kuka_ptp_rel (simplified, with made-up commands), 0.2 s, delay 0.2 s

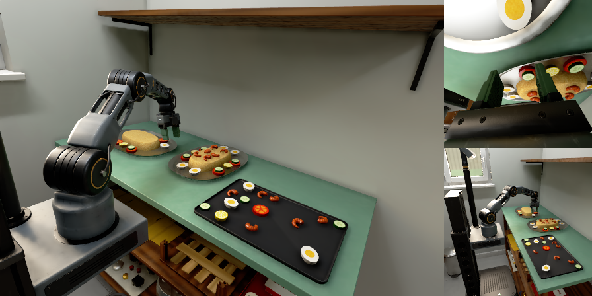R joints -27 50 61 -12 77 126, 581 217 92, -3 -25 -97, 99 -10 0, 53. Torso joints 471. Base. Camera -196 -584 495, 78 51 -38, 57 -82 8

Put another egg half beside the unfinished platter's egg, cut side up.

PTP_REL {A1 4.84, A2 -5.25, A3 8.90, A4 -0.01, A5 -4.01, A6 -1.11}
